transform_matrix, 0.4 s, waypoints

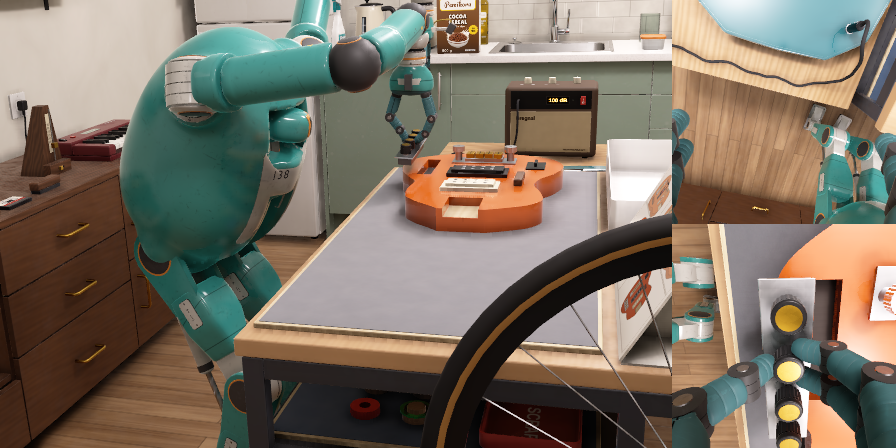R 393 82 974, -1 0 -100, 98 19 -1, 10, tips 0 -13 145, 12 13 146, -12 14 146. L 289 453 1044, 0 0 -100, 35 -94 0, 126, tips 0 75 145, 12 -74 147, -12 -74 147. Base. Camera 1008 -1585 1324, -41 86 -29, 91 42 -4
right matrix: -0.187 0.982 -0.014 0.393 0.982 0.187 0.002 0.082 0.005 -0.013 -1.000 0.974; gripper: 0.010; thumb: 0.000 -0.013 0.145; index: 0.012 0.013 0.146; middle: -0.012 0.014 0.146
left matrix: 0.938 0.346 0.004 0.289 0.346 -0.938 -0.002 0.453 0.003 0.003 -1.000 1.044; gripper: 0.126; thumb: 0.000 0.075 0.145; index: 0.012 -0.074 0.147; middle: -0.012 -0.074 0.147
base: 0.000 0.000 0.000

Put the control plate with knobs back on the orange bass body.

right matrix: -0.195 0.981 -0.014 0.392 0.981 0.195 0.009 0.094 0.011 -0.013 -1.000 0.967; gripper: 0.000; thumb: 0.000 0.001 0.138; index: 0.012 0.001 0.141; middle: -0.012 0.002 0.141
left matrix: 0.938 0.346 0.003 0.289 0.346 -0.938 -0.003 0.453 0.002 0.004 -1.000 1.044
